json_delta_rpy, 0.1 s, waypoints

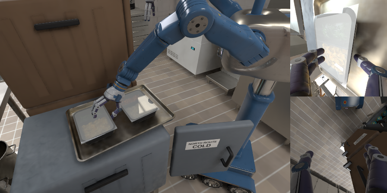R 668 -225 1211, 2 0 -100, 0 100 0, 126, tips 0 -75 146, 12 74 147, -12 74 147. L 647 532 954, 40 48 -78, -50 -60 -63, 74, tips 0 48 145, 12 -44 147, -12 -43 147. Camera 273 940 1466, 29 -72 -63, -94 -34 -4

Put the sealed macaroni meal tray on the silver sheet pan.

{"right": {"position": {"x": 0.7, "y": -0.1, "z": 0.0}, "rotation": {"roll": 0.1, "pitch": 0.5, "yaw": 0.0}}, "left": {"position": {"x": -0.8, "y": -1.8, "z": 0.0}, "rotation": {"roll": -0.4, "pitch": 0.5, "yaw": 0.4}, "grip": 0.57, "thumb": {"thumb_x": 0.0, "thumb_y": -2.5, "thumb_z": 0.3}, "index": {"index_x": 0.0, "index_y": -0.1, "index_z": -0.1}, "middle": {"middle_x": 0.0, "middle_y": -0.1, "middle_z": -0.1}}}
